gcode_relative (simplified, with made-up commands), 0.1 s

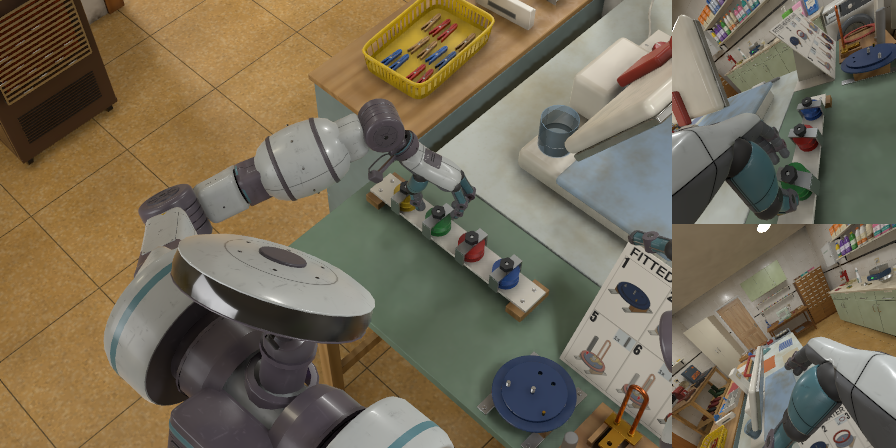R 619 -284 1386, 43 77 -47, 87 -50 -2, 119, tips 21 -14 152, 30 130 154, 6 130 155. L 700 231 898, 2 0 -100, -55 83 -1, 53, tips 22 -23 153, 34 -96 154, 9 -96 154. Camera -258 -520 2547, 39 44 -81, 68 -73 -6

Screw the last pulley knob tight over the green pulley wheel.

T2 G91 G1 X-0.5 Y0.6 Z12.9 A-0.6 B0.4 C1.0 S60.1
